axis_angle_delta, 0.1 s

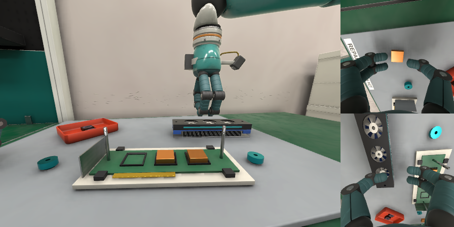R 476 -86 79, 1 1 -100, -100 1 -1, 38, tips 0 -28 129, 12 26 131, -12 26 131. L 336 297 34, -1 0 -100, 100 -1 -1, 36, tips 0 27 130, 12 -26 131, -12 -26 131. Base. Camera 188 -2 140, 98 -2 -20, -2 -100 0

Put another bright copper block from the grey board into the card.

right position: 2.9 -2.5 0.4; rotation: -1.00 0.02 0.02 0.5; gripper: 3.7; thumb: 0.0 0.0 0.0; index: 0.0 0.0 0.0; middle: 0.0 0.0 0.0
left position: 0.0 0.0 0.0; thumb: 0.0 0.0 0.0; index: 0.0 0.0 0.0; middle: 0.0 0.0 0.0
